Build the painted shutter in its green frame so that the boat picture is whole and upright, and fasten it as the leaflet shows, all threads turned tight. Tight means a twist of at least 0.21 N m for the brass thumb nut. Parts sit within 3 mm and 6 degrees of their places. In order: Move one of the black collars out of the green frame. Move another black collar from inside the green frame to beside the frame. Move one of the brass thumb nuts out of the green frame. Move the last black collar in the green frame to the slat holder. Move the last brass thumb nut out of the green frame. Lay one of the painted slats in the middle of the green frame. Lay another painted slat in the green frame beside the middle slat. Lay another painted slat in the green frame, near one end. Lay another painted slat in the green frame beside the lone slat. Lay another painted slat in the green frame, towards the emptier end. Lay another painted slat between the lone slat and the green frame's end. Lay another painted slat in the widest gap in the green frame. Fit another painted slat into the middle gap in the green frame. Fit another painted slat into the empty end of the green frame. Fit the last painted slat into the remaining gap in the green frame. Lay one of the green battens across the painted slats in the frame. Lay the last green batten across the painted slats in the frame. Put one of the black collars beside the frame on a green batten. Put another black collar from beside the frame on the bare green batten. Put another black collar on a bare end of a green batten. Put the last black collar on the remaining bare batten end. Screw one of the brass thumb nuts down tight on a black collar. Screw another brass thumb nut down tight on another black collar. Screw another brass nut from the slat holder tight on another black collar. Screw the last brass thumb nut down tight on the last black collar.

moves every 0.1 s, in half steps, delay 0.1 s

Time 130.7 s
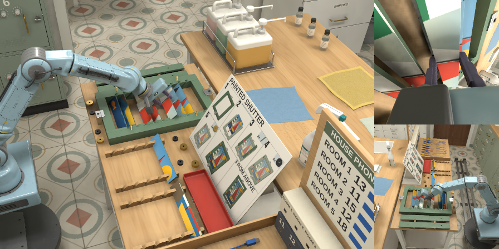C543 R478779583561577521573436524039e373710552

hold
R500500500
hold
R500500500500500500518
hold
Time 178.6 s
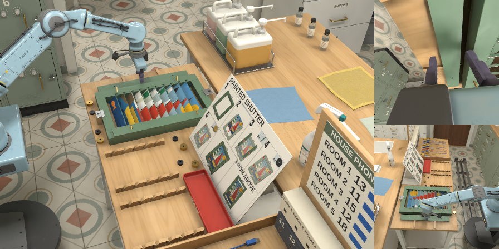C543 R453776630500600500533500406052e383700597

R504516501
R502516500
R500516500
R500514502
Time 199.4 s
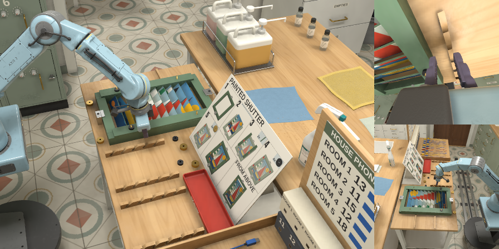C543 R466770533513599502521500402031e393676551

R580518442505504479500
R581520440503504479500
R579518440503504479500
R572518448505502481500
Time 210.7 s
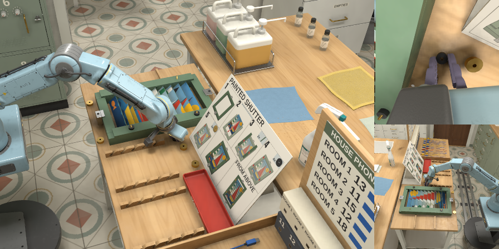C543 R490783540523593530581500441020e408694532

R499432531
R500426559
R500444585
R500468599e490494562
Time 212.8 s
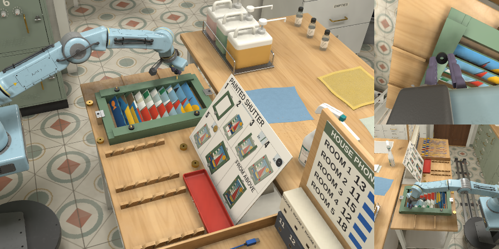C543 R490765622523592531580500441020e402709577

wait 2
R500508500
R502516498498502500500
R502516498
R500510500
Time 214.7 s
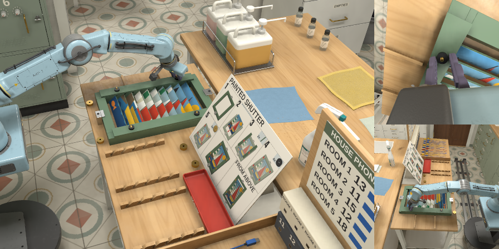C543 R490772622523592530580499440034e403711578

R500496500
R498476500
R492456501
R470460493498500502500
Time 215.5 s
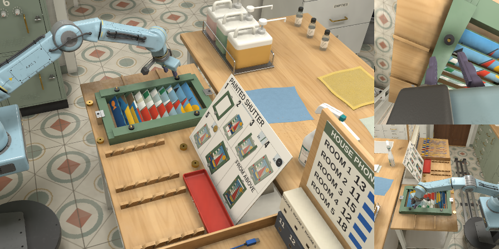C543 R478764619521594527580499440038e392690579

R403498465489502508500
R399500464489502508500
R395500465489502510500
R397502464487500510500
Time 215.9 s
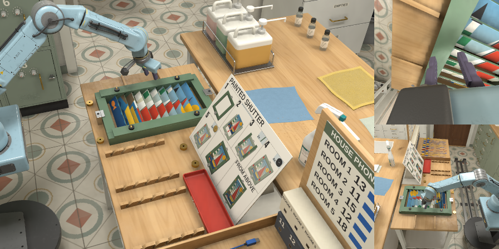C543 R460763612517596521579499439038e381678578

R397502464487500510500e437450498
R397500462489502510500e437454498
R397502462489502508500
R397502462487500508500
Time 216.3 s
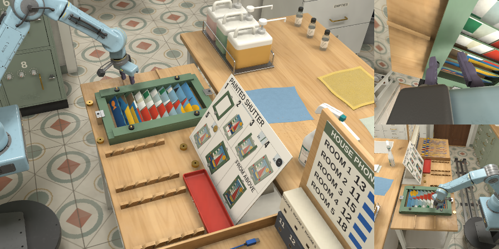C543 R434764602509599512578500438038e364663576

R399506464487500510500
R399514464489502510500
R407530467489502508500
R421550472491502508500
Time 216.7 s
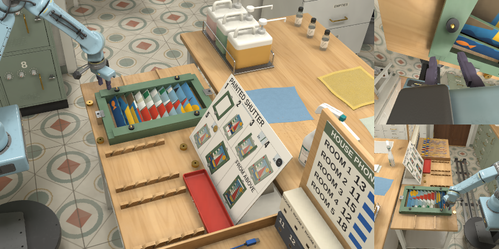C543 R414765595504600505578500437038e355658574

R444554483493500505500
R466542487
R483524495498500502500
hold
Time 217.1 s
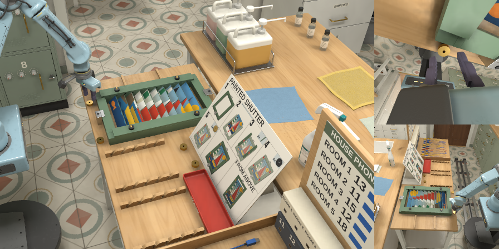C543 R400776591500600500578499437038e354658576

hold
hold
hold
R502516500
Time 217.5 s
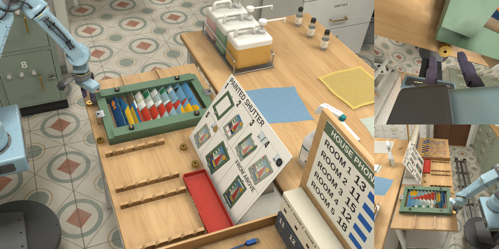C543 R400776591500600499577500437038e355659576

R504532497
R504536497
R502528498
R500514500
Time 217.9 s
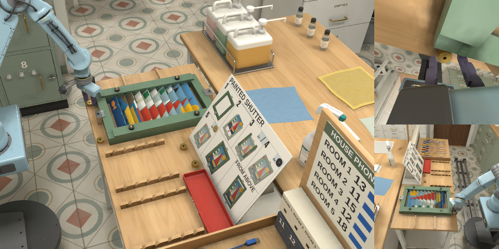C543 R401782590500600499577500437038e358661578

R502506500
hold
hold
hold
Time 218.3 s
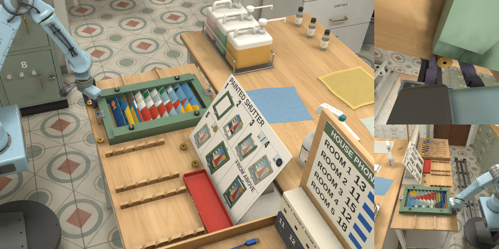C543 R401784590500600499577500437038e360663579

R500500500500500500463
hold
hold
hold
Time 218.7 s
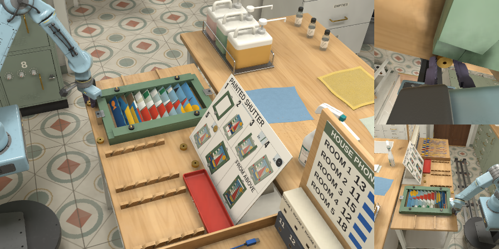C543 R401784590500600499577500437028e360663579

hold
hold
R500496500
R500476500
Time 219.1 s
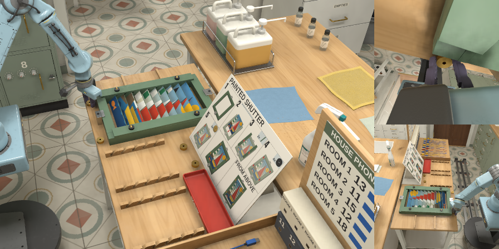C543 R401784590500600499577500437027e360663579

R500454500e466476487
R500432500e454468479
R506424501e457468475
R530442511500500500500
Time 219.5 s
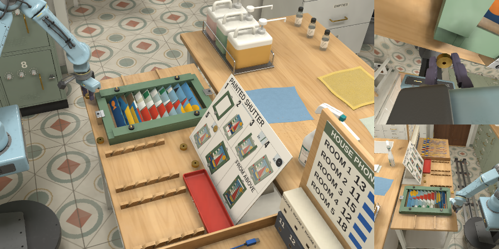C543 R402770590500600499577500437027e351656574

R557468525500502500500
R574488532
R578496532500504500500
R578500532
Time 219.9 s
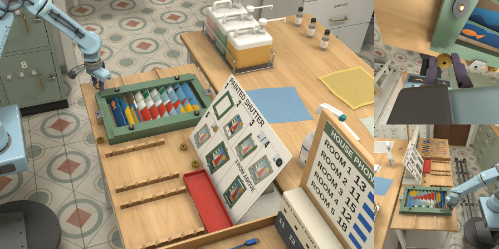C543 R416766596500600499576500435027e357661578

R570502531502504500500
R550500522
R533500513
R515500506
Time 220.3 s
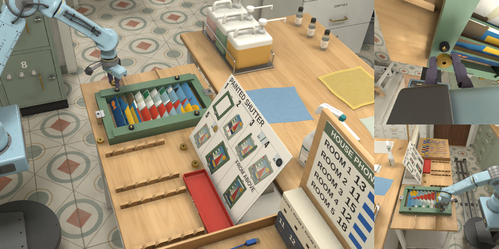C543 R428766601500600500575500434027e365667581

hold
hold
hold
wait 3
R500508502
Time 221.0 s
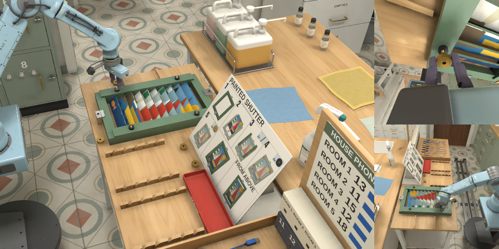C543 R428766601500600500575500434027e365667581

R500516502
R500516500
R500512500
R500508500
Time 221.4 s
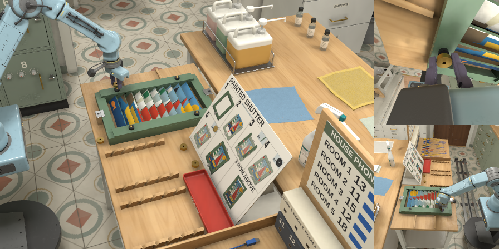C543 R428769602500600500575500434027e366668582

R500508500
R500506500
R500504502498504498500
R502502502500516498500
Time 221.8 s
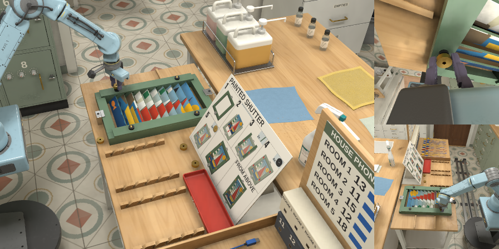C543 R428770602500600499574500433027e366669583

R505502503500530500500e493508519
R505502503500538500500
R505502503500540500500
R505502503500540500500
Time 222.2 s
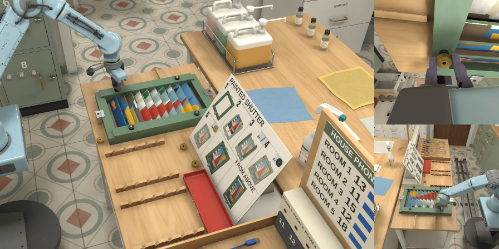C543 R429770602500600500554500416027e365670586

R505502503500540500500
R505502503500540500500
R505502503500538500500
R507502503500540500500
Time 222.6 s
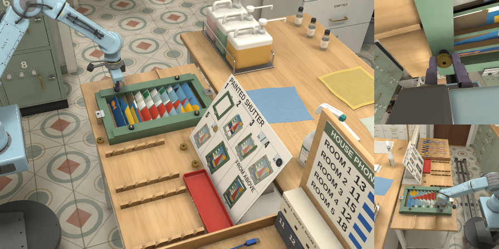C543 R430770602500600500527500404027e364672589

R506502501500538500500
R504498501500522500500
R502494502
hold
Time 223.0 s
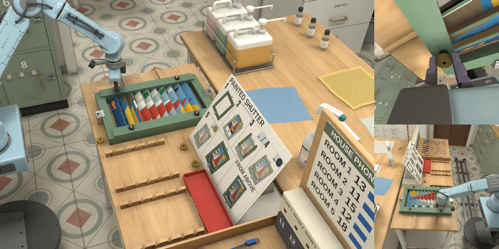C543 R431770603500600500510500401027e364673591

hold
R500494502500500500510
hold
hold
hold
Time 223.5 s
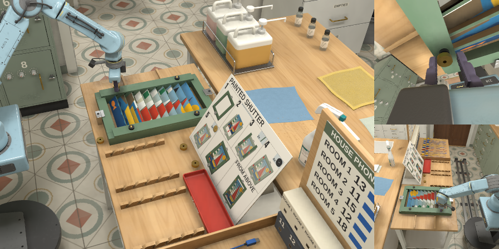C543 R431769603500600500510500401037e363673591

R500494500499500494500
R501482504501500484500
R502476502502500475500
R509484494502500473500
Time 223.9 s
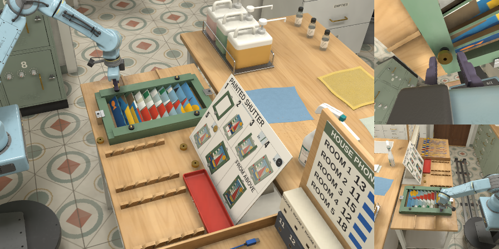C543 R431766603511599500510499401037e358670591

R511498490503502479500
R507512493
R507516495500500498500
R517512491
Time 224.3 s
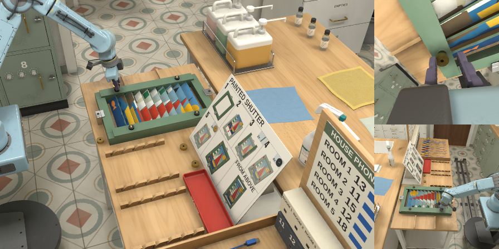C543 R433766602520598502509500400037e357669590

R521512482
R516512473e513506496
R501512471e505500495
R490512473e499494492
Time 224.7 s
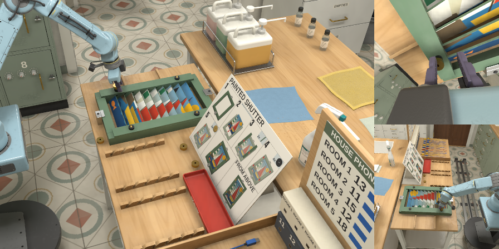C543 R435766598520598502510500400037e359668589

R481512483e493494495
R477512496e488496502
R479512509e487502510
R485512523
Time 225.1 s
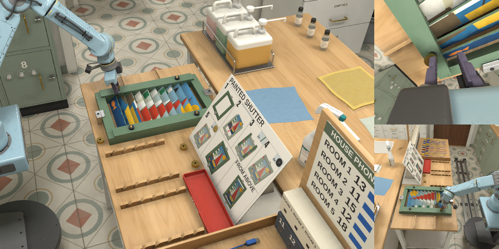C543 R431766596521598501509499400037e356667588

R497512529
R511512529
R519512517
R525512502
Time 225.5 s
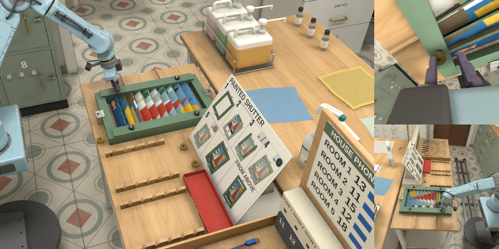C543 R432767601520598501509499400037e356669590

R522512488
R515512477
R501512471
R490512473
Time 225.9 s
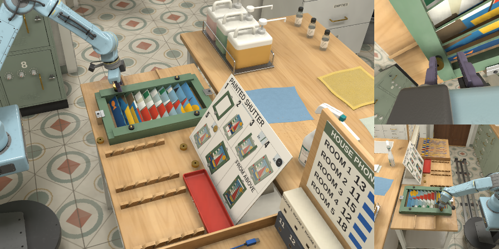C543 R435767598520598502510500400037e359669588

R481512483
R477512496
R479512509
R485512523
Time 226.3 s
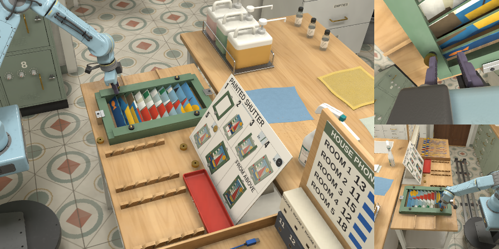C543 R432767596521598502509500400037e357667587

R497512529
R511512529
R521512517
R525512502
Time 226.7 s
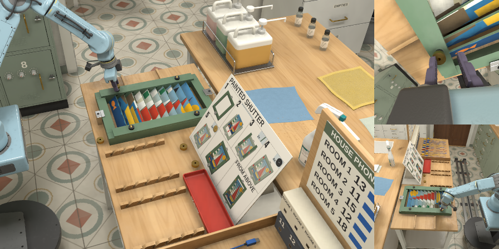C543 R433767601520598501509499400037e357669590

R520512489
R515512477
R503512471
R492512473
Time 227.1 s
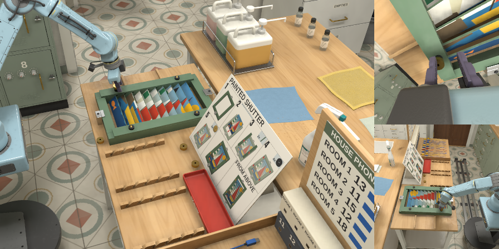C543 R435767598520598502510500400037e359668588

R483512483
R477512496
R479512508
R485512521
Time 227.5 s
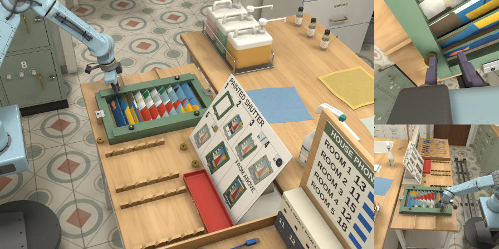C543 R432767596521598502509500400037e357667587

R498512527
R511512529e506520523
R519512517e513520518
R525512502
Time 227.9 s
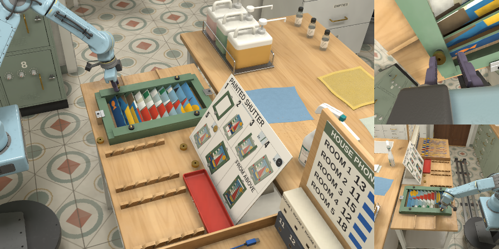C543 R432767601520598501509499400037e357669591

R522512488
R515512477
R502512473
R490512473
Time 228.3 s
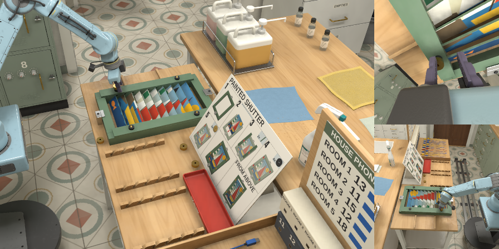C543 R435767598520598502510500400037e359669590

R481512483
R477512496
R479512509
R485512523
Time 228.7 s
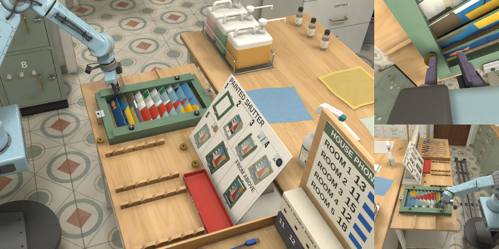C543 R431767596521598501509499400037e356667588

R498512527
R510512527
R521512517
R525512502
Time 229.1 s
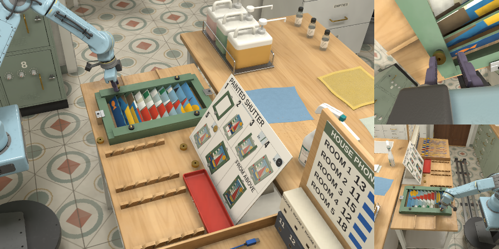C543 R432767601520598501509499400037e357669591

R522512488
R515510477
R503510471
R491512471
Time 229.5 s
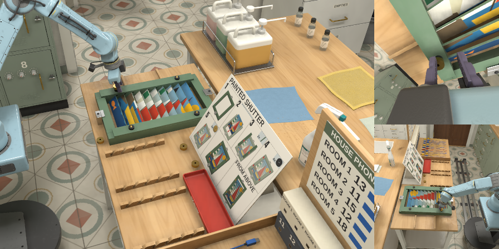C543 R435767598520598501510500400037e359669589

R481512483
R477512496
R479512509
R485512521
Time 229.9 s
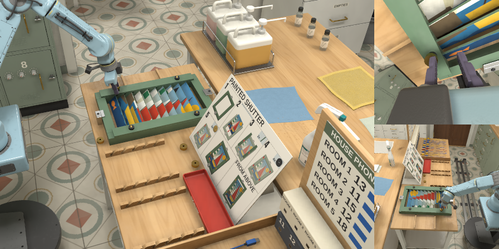C543 R432767596520598501509500400037e357667587

R496512527
R510512527
R519512517
R525512502
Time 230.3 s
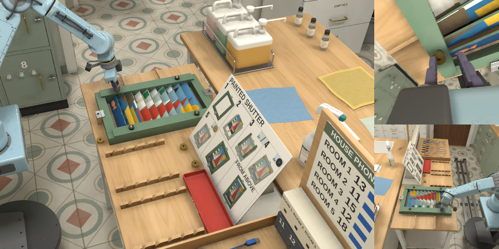C543 R432767601520598501509499400037e357669590

R522510488
R517510477e513506496
R503510471e505500495
R490510473
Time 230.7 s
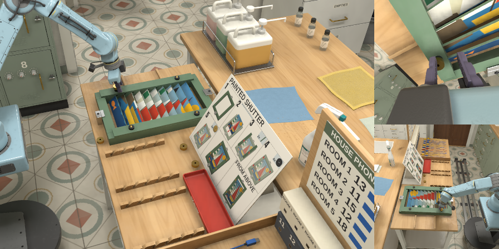C543 R435767599520598501510499400037e359669590

R481510481
R475510496
R479512509
R485512523
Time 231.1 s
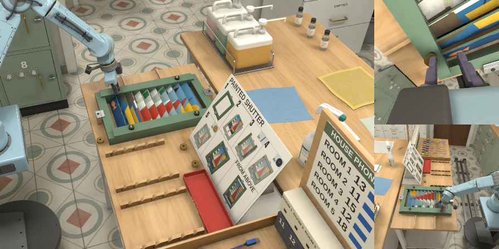C543 R431767596521598501509499400037e357667588

R497512529
R509512531
R514512524
hold
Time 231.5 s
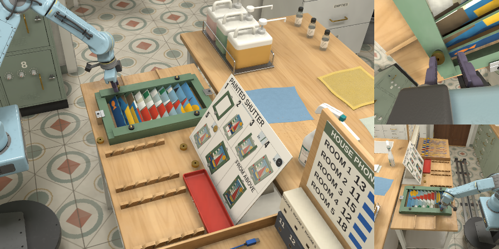C543 R432767600520598501509499400037e356669590

hold
R503512506
hold
R509510505500492500500
R516510501500478500500
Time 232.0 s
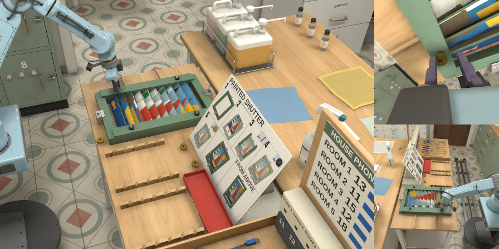C543 R432767601519598501512499401037e357669591

R521512493502470500500
R519510481502468500500
R514510473500468498500
R503510471498468498500
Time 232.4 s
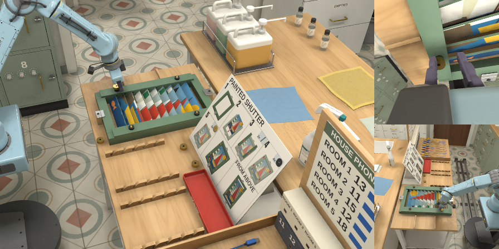C543 R435767600519598507535500406037e362667584

R490510477498466500500
R481510485498466500500
R475510496498468500500
R475510510498468502500
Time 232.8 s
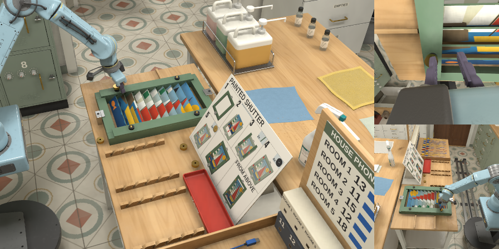C543 R433767597518598511557499418037e364663577

R479512522498466502500
R488510528500466502500
R490506526500474502500
R485500519500488502500
